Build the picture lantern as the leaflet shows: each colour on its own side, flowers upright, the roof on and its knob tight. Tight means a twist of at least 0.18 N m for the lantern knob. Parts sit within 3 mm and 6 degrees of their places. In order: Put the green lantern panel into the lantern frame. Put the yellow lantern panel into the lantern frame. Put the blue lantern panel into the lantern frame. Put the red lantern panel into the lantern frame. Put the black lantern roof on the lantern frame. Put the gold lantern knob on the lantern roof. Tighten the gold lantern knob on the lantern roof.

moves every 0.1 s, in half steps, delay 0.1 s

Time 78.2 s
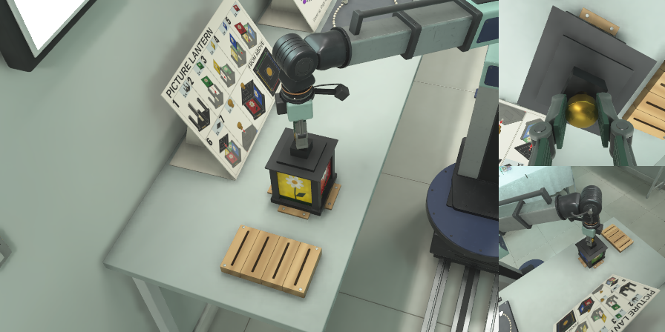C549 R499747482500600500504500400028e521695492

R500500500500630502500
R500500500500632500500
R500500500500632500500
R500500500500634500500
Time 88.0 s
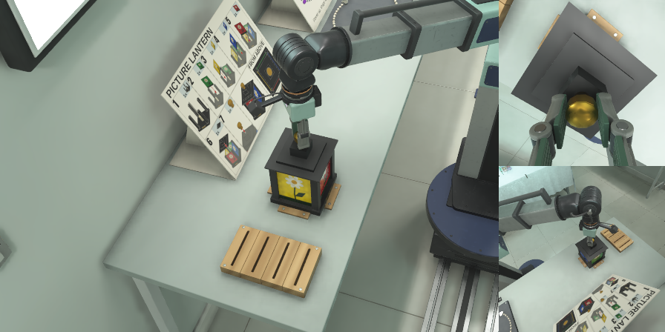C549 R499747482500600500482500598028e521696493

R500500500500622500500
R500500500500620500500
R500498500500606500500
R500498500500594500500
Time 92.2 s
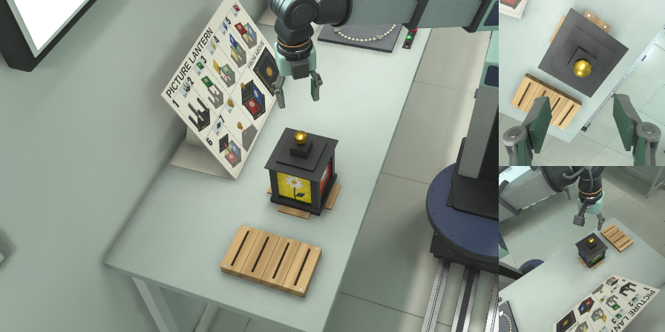C549 R499717482500600500598500519060e520669492

hold
hold
hold
hold
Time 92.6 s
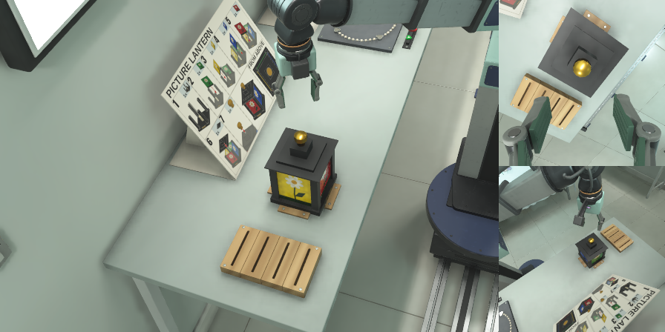C549 R499717482500600500598500519060e520669492

hold
hold
hold
hold
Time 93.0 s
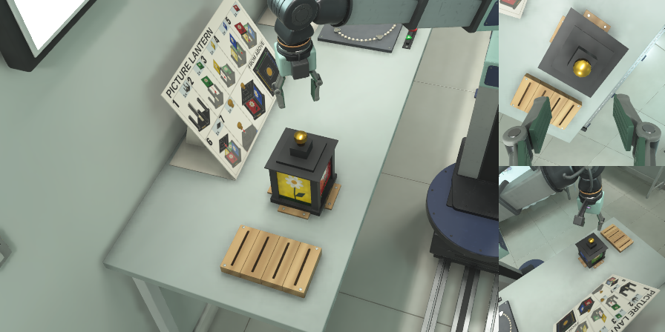C549 R499717482500600500598500519060e520669492

done
